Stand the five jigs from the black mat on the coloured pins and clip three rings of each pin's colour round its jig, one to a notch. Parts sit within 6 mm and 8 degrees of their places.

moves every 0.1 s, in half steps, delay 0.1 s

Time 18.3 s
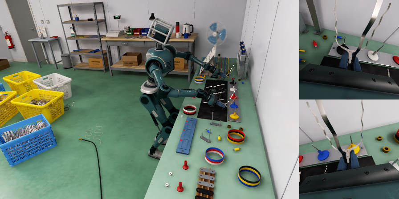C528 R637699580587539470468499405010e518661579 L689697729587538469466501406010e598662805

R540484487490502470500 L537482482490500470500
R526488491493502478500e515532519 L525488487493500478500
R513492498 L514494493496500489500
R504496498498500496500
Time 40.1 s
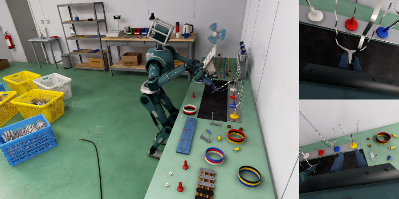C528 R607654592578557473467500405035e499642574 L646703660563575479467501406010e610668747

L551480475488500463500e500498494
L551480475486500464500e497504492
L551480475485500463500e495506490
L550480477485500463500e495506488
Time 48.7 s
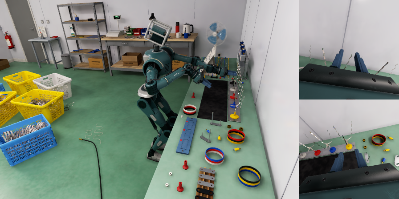C528 R603654579579557476471500404035e497641559 L674655640595513471471501404035e606654730

B497469508
B497468509
B497466510
B497465510
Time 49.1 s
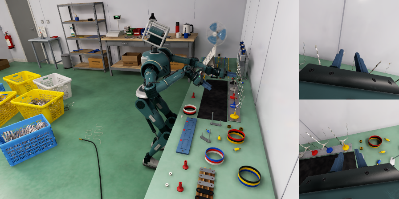C528 R601654570579557478473500404035e495642547 L671655633596513473473501404035e600654721

B496463510
B496462510
B496461510
B496460511
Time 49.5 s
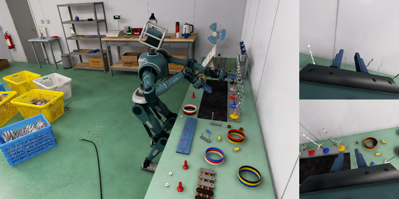C528 R599654558580557480476500403035e493642533 L666655623596513476476501403035e594654709

B496459512
B496459512
B496458511
B496458511
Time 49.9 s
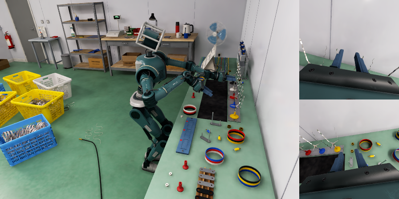C528 R597654546580557483479500402035e492641517 L662655613597513480479501402035e587654697

B496458511
B496458512
B496458512
B496459512
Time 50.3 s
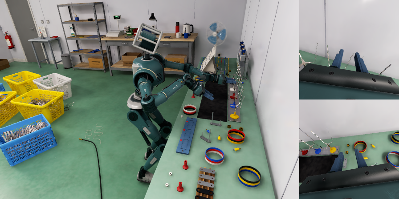C528 R595654533581557486482500402035e491641500 L658655602598513483483501402035e580654683

B496459511
B496460511
B496460511
B496461511
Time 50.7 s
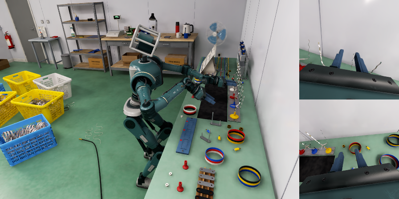C528 R593654520581557488486500401035e491641484 L654655591598513486486501401035e573654670

B496462510
B497464510
B497465510
R502500501 B497466509
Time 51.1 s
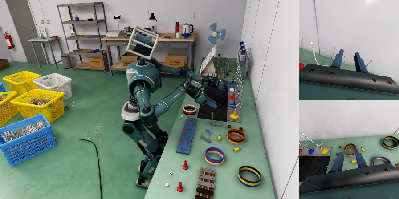C528 R593654508582557491489500401035e491641469 L651655581599513489489501401035e568654657

B496468508
B497470508
B497471508
B497473508
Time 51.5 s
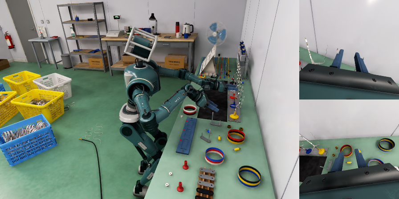C528 R592654498582557493491500400035e492642456 L649655573599513491491501400035e564654646

B497476507
B498478506
B498480505
B498482505
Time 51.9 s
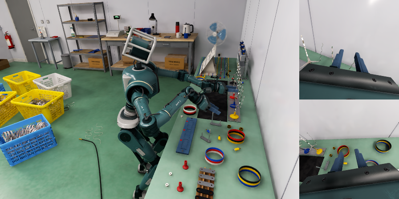C528 R592654491582557494493500400035e493642446 L647655566599513493493501400035e560654638

B499485504
B499487504
B499489503
B499492502
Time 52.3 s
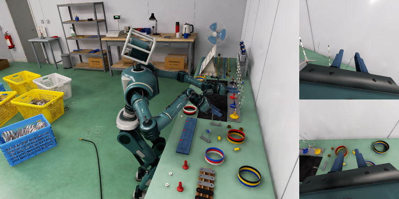C528 R592654486582557495494500400035e493642440 L647655562599513495494501400035e559654632

B499495501
B500497501
hold
hold
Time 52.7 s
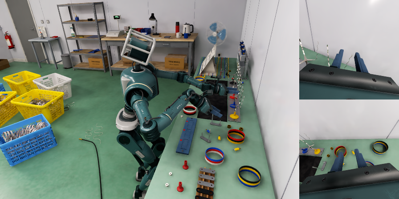C528 R592654485582557496495500400035e493642438 L646655561599513495495501400035e558654630

hold
hold
R506510484500506503487
R513524467503512505500
R523540443506520511500
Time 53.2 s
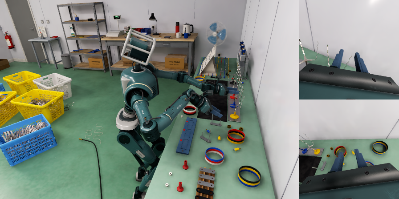C528 R592654483582557494493500400033e494642438 L646655561599513495495501400035e558654630

R529552424508526515500
R531558416507530517500
R531560416507532517500
R531558416507532517500
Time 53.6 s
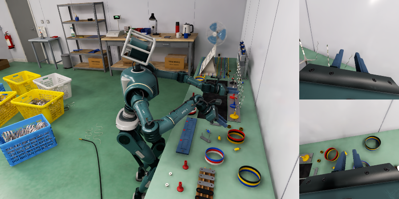C528 R598665469574565484476504403022e496644438 L646655561599513495495501400035e558654630

R531560416507532517500
R529558416507530517500
R529558416508530515500
R530556417508532515500
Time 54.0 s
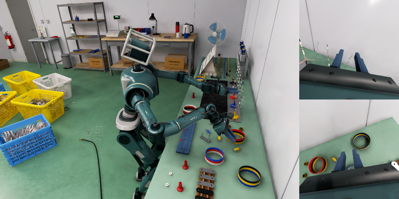C528 R604677451560575473454504411022e502647441 L646655561599513495495501400035e558654630

R532558419507532517500e550510525
R532556419507530517500
R529552422505528515500
R522544439505524512500
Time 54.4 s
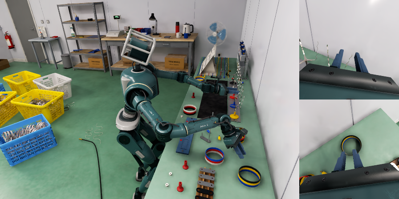C528 R611689434544583465435503424022e512650446 L646655561599513495495501400035e558654630

R516530458503518508500
R508512478
R504502493
R501500498500500500500
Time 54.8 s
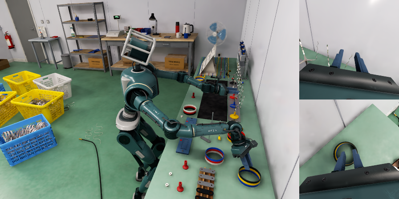C528 R614696424533587463426500433022e521651452 L646655561599513495495501400035e558654630

hold
hold
hold
R488506495
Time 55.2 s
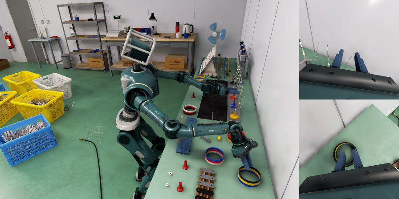C528 R614696424533587463426500433022e521651452 L646655561599513495495501400035e558654630

R478514489
R472528481498500499500
R475540480
R486546482
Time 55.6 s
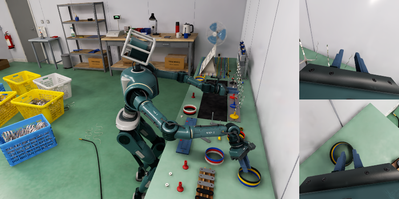C528 R610699422534586463426500433022e517652450 L646655561599513495495501400035e558654630

R501544487
R507540492
R507534495
R504522495
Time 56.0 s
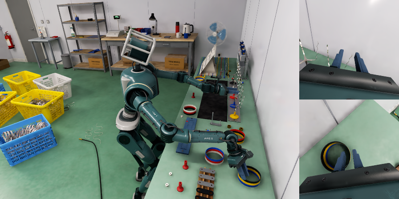C528 R609708419534586462426500433022e517656450 L646655561599513495495501400035e558654630

R503514497
R501508498
hold
hold
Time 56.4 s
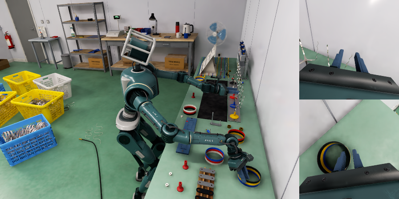C528 R610712418534586462426500433022e518657451 L646655561599513495495501400035e558654630

R500500500500500500478
hold
hold
hold
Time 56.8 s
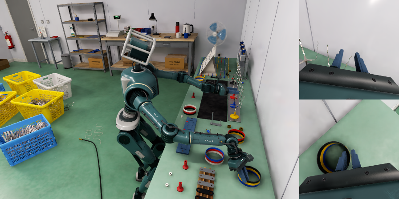C528 R610712418534586462426500433011e518657451 L646655561599513495495501400035e558654630

hold
hold
hold
hold
R500486500 L498482514
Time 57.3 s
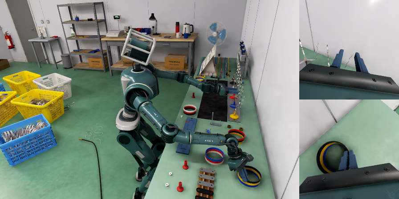C528 R610712418534586462426500433004e518657451 L646655561599513495495501400035e558654630

R499470504 L496462531
R495454517500502497500 L492436554
R492446536500504497500 L490422566
R488444559500504494500e480482483 L489412573e497456567
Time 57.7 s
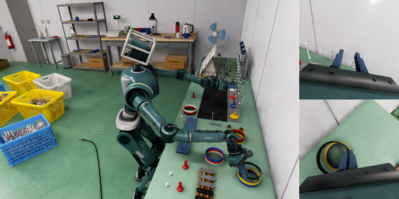C528 R609705421535586462425501434004e516655450 L645646569599513495495501400035e558651636

R485448580500506494500e480482483 L490414571e490454563
R480454592499508492500 L491430559e492464549
R481454598499508492500 L493450542
R481452598499508492500 L497472521
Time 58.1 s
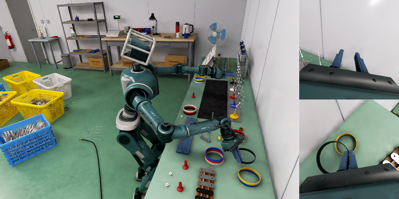C528 R607696435537584460423504436004e512652447 L643631581599513495495501400035e557643649

R481452598501508493500
R482454599501508493500
R482454599499508492500
R482454599499508492500e530496518
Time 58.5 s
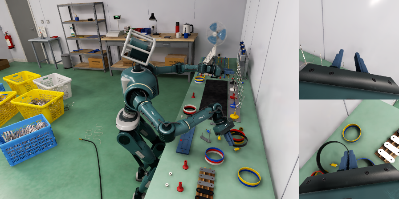C528 R602685458540581458419509441004e514652447 L643628584599513495495501400035e556642651

R481452600499506492500e538490523
R481454598499506492500
R481454600499508492500
R482452599501508493500e554484542
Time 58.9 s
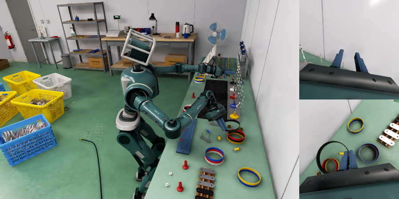C528 R598675479543578455417514445004e521651452 L643628584599513495495501400035e556642651

R481452600499508492500e555460543
R481452598499508492500e552442543
R480454599499506492500e551418548
R481452598499506492500e546400557
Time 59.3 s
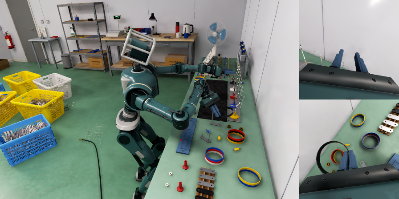C528 R594665499545576452415519450004e533644461 L643628584599513495495501400035e556642651

R482454593499508492500e538398560
R484462576500506494500e528420556
R489476555500504497500e519448546
R495488527501502498500e509474524 L500500500
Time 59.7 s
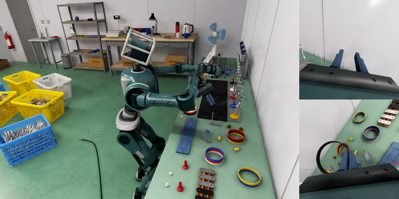C528 R591657516547573450414523453004e541625473 L642628584599513495495501400035e556642651

hold
R499500502
hold
hold
hold
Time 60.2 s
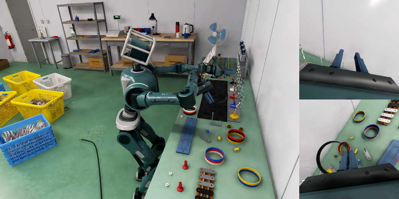C528 R590655519546573450414523454004e542621476 L642628584599513495495501400035e556641651

hold
B500501500
B501503500
B502505500
B502507500
B502508500
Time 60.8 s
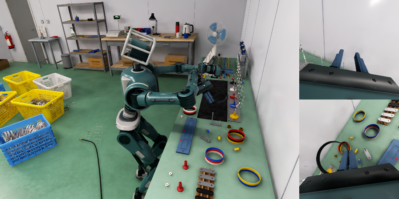C528 R591655520547573450414523454004e543621477 L643628585599513495495501400035e556641652

B502510500
B503511500
B504513500
B504515500
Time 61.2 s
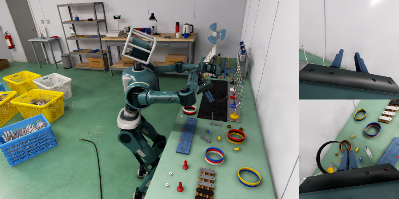C528 R592655524547573450414523454004e544621481 L644628589599513495495501400035e558641656

B504516500
B505517500
B505519500
B506521500
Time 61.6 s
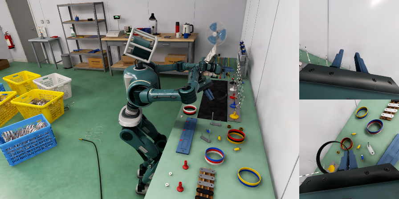C528 R594655531547573450414523454004e546621487 L646628595599513495495501400035e560641662

B506522500
B506523500
R501500498 B506525500
B507526500
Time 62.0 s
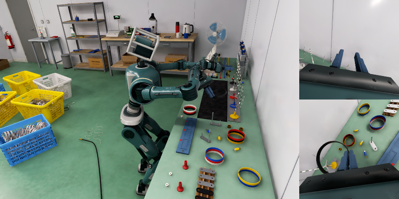C528 R597655540547573450414523454004e549621496 L649628604599513495495501400035e563641671

B508527500
B508529501
B508530501
B508531500
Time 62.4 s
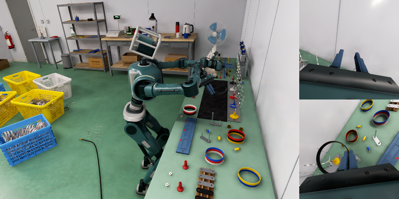C528 R601655551547573450414523454004e553621507 L653628615599513495495501400035e566641682

B509532500
B509533500
B510535500
B510536500
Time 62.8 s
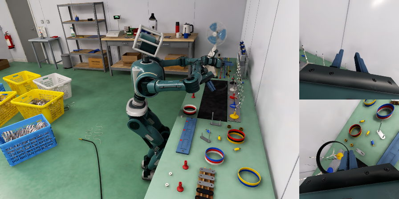C528 R605655564547573450414523454004e557621521 L657628628599513495495501400035e571641696

B510536500
B510536500
B510538500
B510539500
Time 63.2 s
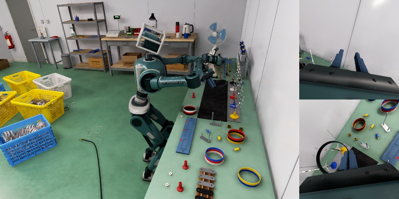C528 R610655579547573450414523454004e562621535 L662628643599513495495501400035e576641710

B510540500
B511540500
B511540500
B511541500
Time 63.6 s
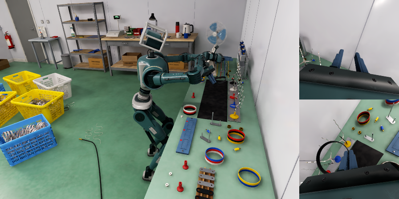C528 R616655595547573450414523454004e567621552 L668628660599513495495501400035e581641727

B511541501
B512542501
B512542500
B512543500
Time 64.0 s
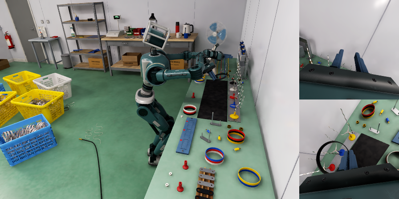C528 R621655612547573450414523454004e573621569 L673628677599513495495501400035e587641744

B511543500
B511543500
B511543500
B512543500
